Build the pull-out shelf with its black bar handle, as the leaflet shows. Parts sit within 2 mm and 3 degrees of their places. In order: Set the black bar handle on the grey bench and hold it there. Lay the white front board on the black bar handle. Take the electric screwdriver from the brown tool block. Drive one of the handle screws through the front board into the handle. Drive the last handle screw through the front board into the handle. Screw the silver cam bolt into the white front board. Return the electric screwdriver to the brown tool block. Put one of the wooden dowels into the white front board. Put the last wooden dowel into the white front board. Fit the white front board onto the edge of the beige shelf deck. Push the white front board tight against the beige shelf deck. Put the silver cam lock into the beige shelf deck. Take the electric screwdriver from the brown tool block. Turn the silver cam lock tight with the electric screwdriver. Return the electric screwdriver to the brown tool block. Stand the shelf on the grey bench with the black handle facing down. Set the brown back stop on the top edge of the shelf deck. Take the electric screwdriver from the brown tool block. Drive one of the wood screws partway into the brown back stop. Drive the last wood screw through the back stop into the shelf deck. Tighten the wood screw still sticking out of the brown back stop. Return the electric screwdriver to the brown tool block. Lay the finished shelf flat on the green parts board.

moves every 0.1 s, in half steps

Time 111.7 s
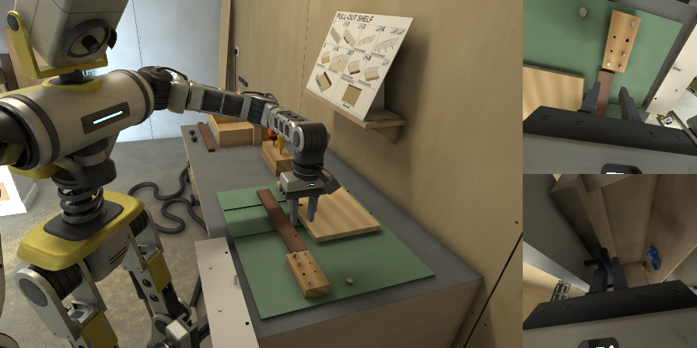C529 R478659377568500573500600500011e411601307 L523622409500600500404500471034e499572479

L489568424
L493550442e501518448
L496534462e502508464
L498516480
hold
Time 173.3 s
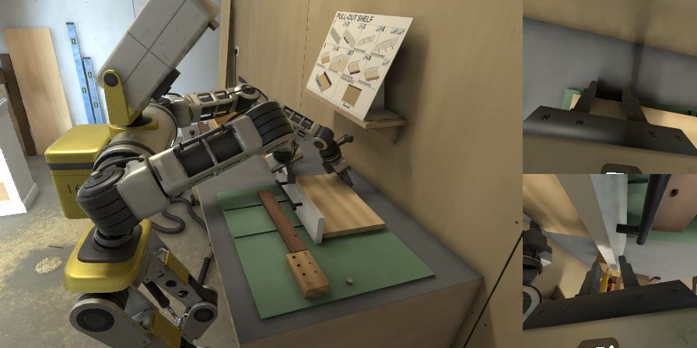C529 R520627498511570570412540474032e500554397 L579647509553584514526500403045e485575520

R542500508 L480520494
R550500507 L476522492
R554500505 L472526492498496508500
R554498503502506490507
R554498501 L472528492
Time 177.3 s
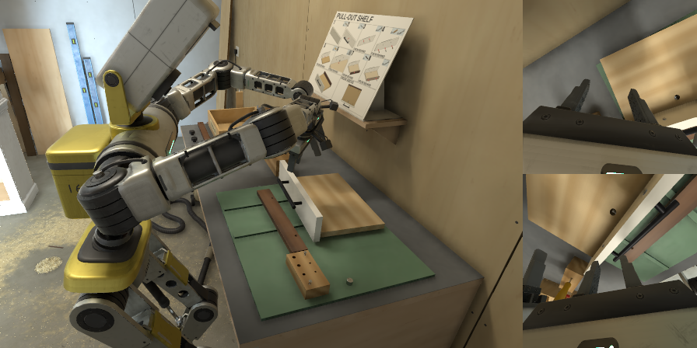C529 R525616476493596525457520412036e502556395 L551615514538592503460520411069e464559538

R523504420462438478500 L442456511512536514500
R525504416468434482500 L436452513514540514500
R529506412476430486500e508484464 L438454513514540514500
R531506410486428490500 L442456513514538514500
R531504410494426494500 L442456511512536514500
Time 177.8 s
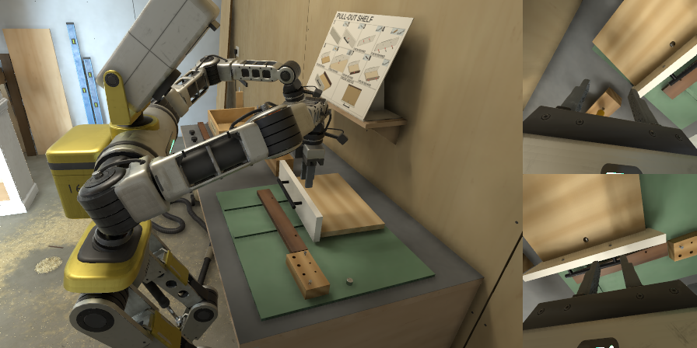C529 R532617452500600501522501402036e503553388 L534602517528596503428523434069e453557543

R529506408498424498500 L440456511512536514500
R529506410498422500500e515502420 L428446515516546516500e462488510
R529506410498422500500e509504424 L414434519520556518500e456488512
R529506410500424500500e507508424 L410430521520556518500e458494510
R529508412500424502500e503514426 L416436519518552518500e466496508
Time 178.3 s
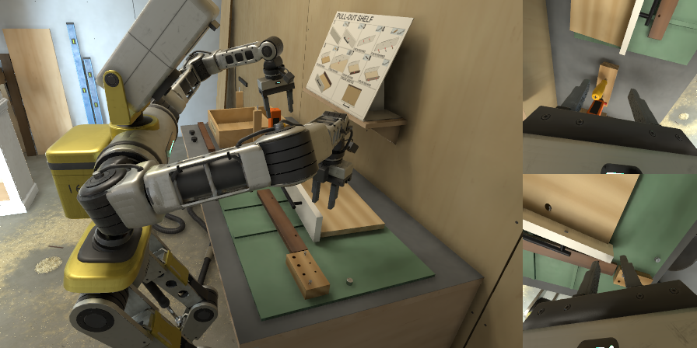C529 R540619429500600500577500436036e507554365 L515588521518598508406519473069e443555546

R531514414500424500500e501516432 L436452515514540514500e476496504
R529522418500424500500e497520436 L458468510510526510500
R525532424498424500500e497528444 L480484506506514506500
R523538428498422500500e495526450 L494496502
R523546432500422500500
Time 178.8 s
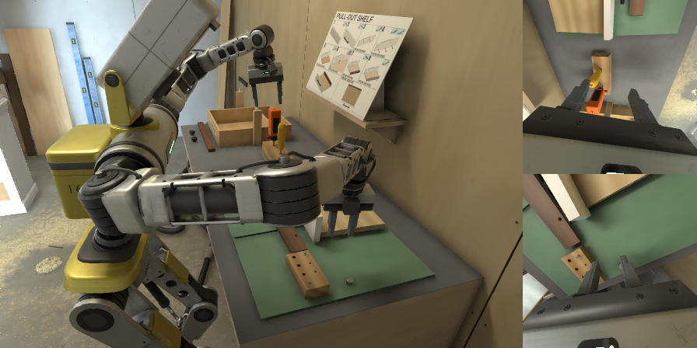C529 R548627405500600500599500511036e507560348 L505580524513598513401513497069e439555547

R521550434500426500500
R519548442500432498500
R517542450500442498500
R512530464498456500500
R508520476500470500500e498504492
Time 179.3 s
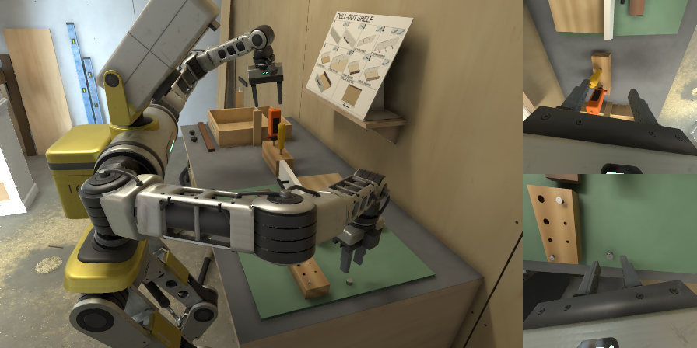C529 R552637392500600500581500558036e505568339 L505580524513598513401513496069e439555547

R504510488500484500500e498498496
hold
hold
hold
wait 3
R500516502500498500492
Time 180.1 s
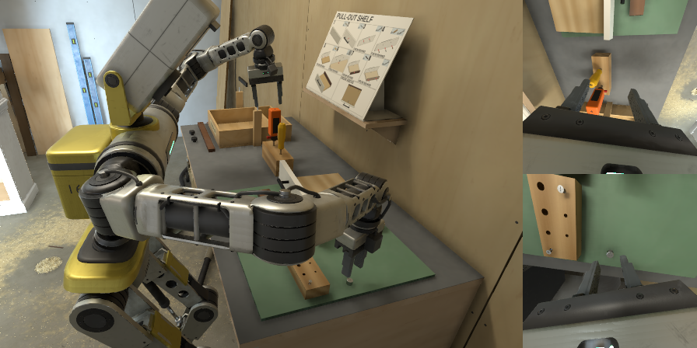C529 R552639391500600500577500564034e505568339 L505580524513598513401513496069e439555546

R500532502500496500500
R500536500
R502530500500498498500
R500526500
R500522500
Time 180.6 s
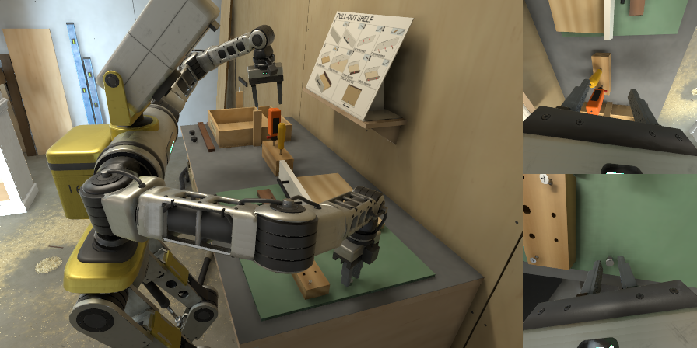C529 R552648391500600500575500566028e506572339 L505580524513598513401513496069e439555546

R500514500
hold
hold
R500498500500500500472
hold
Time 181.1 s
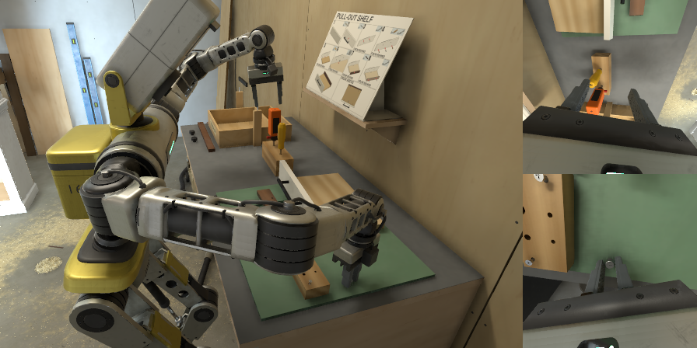C529 R553649391500600500575500566013e506573340 L505580524513598513401513496069e439555546

R500500500
hold
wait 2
R500472500
R500446500
R500440500
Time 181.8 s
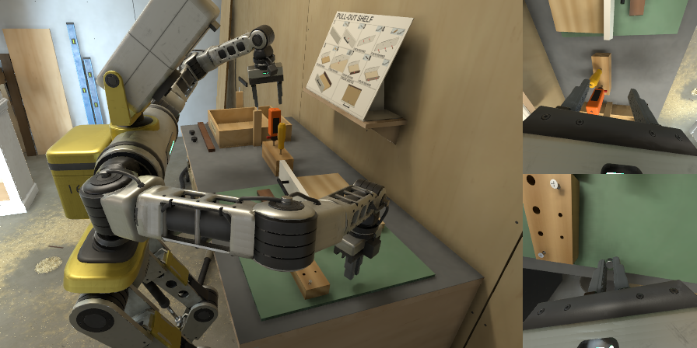C529 R553643391501600500575499566013e505571339 L505580524513598513401513496069e439555546

R500452500e496472498
R500472500
hold
hold
B500500501
B500500511
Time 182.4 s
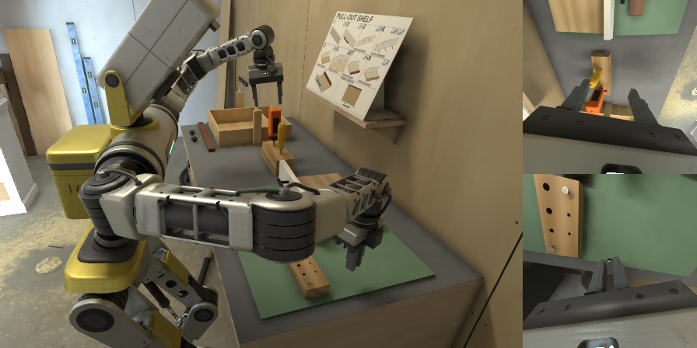C529 R553636391500600500575500566013e505567339 L504580524513598513401513496069e439555546

B500500528
R500500502 L498500502 B500500544
B500500554
R500500502 B500500555
B500500548
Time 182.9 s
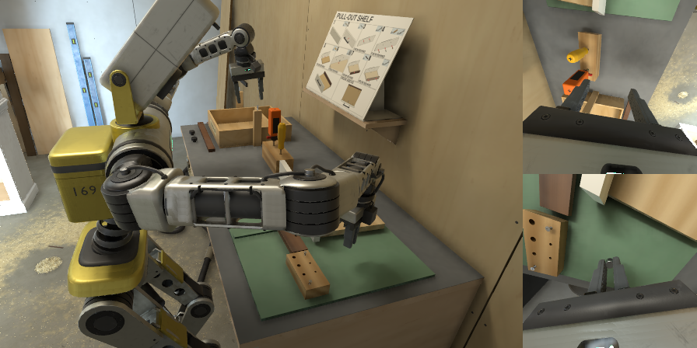C529 R555636411500600500565500576013e517567354 L489580535511598515402513482069e418555548

B500500534
B500500516
R500500496 L502500498
hold
hold
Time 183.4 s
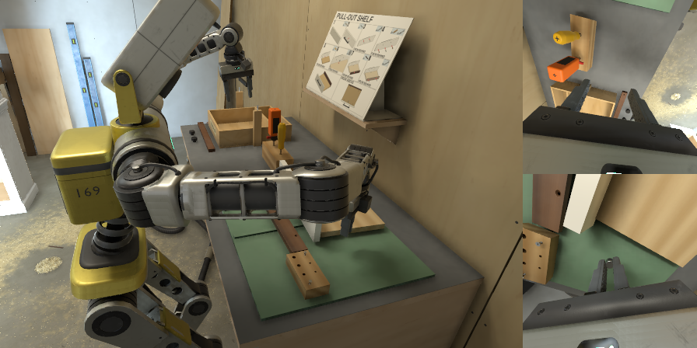C529 R556636422500600500559500581013e521567360 L479580540509598515404513474069e410555548

hold
R492500520500488500500 L520508514498500502500
R482500542500472500500 L542516528494500504500
R477502562500460500500 L556524537492500504500
R473502572500454500500 L560524539492500504500
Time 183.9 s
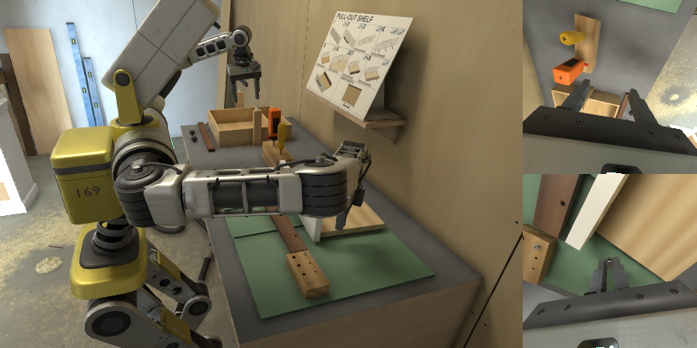C529 R552636430500600500543500590013e522568366 L487583546507599512404510474069e416553547

R473502568500456500500 L558520535494500504500
R477502558500462500500e499496548 L552518533494500502500
R481500552500466500500e499500548 L546518529494498502500
R481500550500466500500e496504542 L544518529494498502500
R481502548500468500500 L554520535494500504500
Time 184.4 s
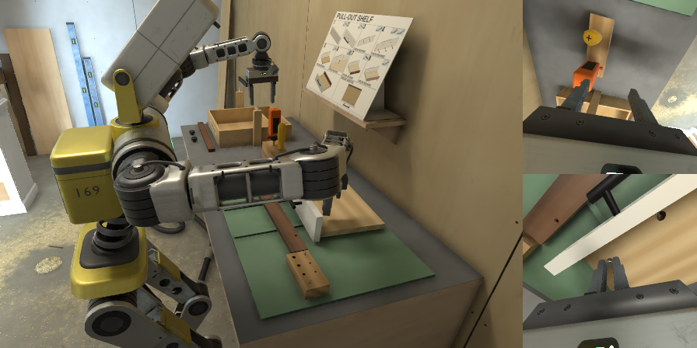C529 R546636447500600500507500600013e522569380 L501588555503600505404504473069e430552545

R481500548500470500500 L560522539494500504500e578498473
R479500554500466500500 L554520533494500502500e572500471
R477502560502460500500 L540514524496500502500
R475500566500456500500 L520508514
R473500568500456500500
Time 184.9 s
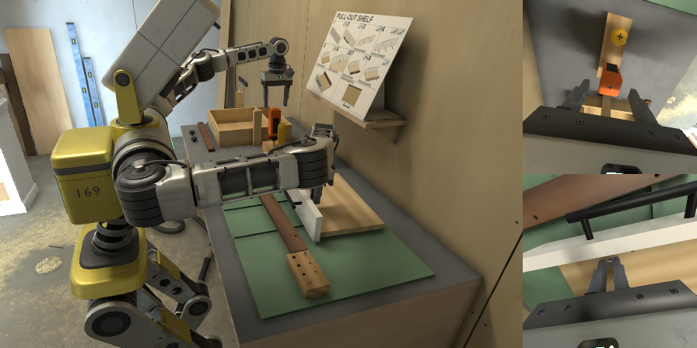C529 R541637460500600500475500597013e519571394 L513593562500600500404500473069e447552538

R477500556500464498500
R484500538502476498500 L500498500
R494500518502488500500
hold
hold
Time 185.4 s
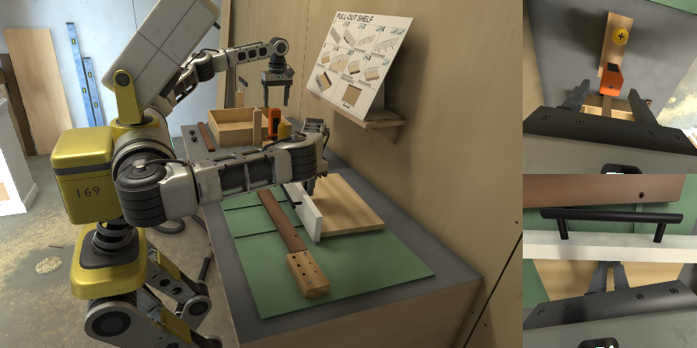C529 R536637471500600501453500588013e516573402 L513593562500600500404500473069e447552538

hold
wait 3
R498512500498498500500e498502508
R498524500e498508506
R500526500e498506502
R502518500e500510502
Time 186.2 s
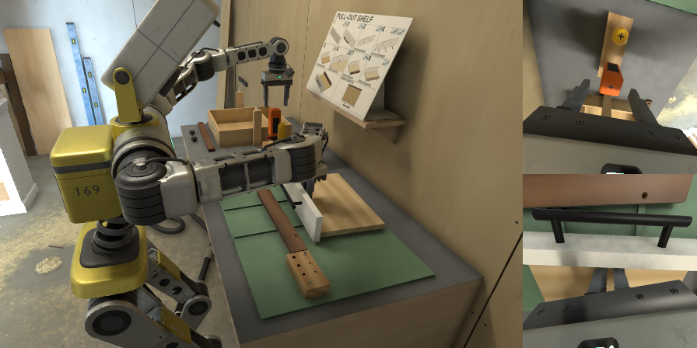C529 R536641471500600500452500588013e515574403 L513593562500600500404500472069e446552538

R500508500e500506502
R500502500
hold
hold
R500500500
R500504500
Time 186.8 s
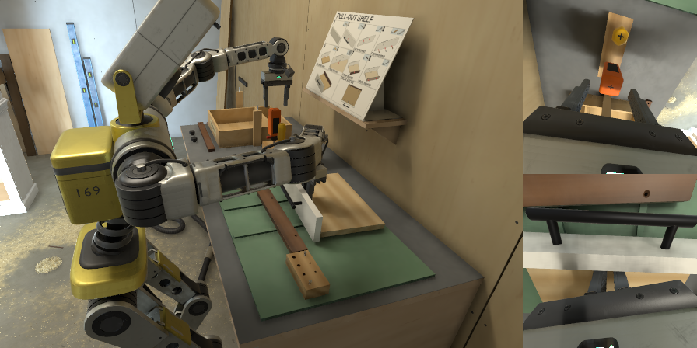C529 R536642471500600500452500588013e515575403 L513593562500600500404500473069e447552538

R500510500
R500512500
R500510500
hold
hold
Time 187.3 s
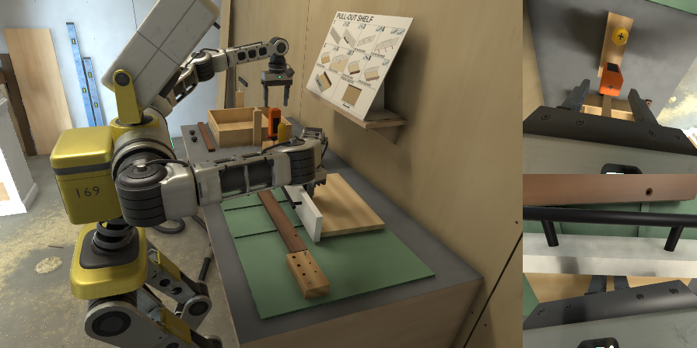C529 R536644471500600500452500588013e515576403 L513593562500600500404500473069e447552538

R500504500500500500510
hold
hold
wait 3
R498490500
R500478500500500502477
